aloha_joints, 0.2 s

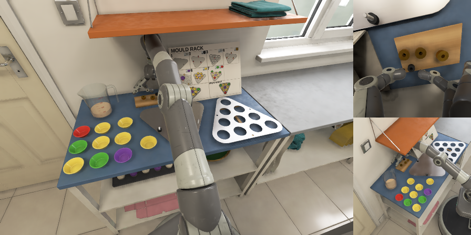R joints 20 58 14 28 -51 116 -112, 768 -200 795, 0 1 -100, 49 87 0, 27, tips 0 -26 158, 30 124 157, 0 24 160, -30 124 157. Torso joints 443. Base. Head -31 42. Camera 12 113 1319, 63 -38 -67, -52 -86 0
[0.341, 1.009, 0.249, 0.497, -0.883, 2.027, -1.954, 0.18, 0.000, -0.026, 0.158, 0.030, 0.124, 0.157, 0.000, 0.024, 0.160, -0.030, 0.124, 0.157, 0.443, 0.000, 0.000, 0.000, -0.542, 0.737]

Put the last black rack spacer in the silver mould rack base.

[0.341, 1.006, 0.249, 0.499, -0.882, 2.022, -1.950, 0.18, 0.000, -0.026, 0.158, 0.030, 0.124, 0.158, 0.000, 0.024, 0.160, -0.030, 0.124, 0.157, 0.443, 0.000, 0.000, 0.000, -0.540, 0.737]
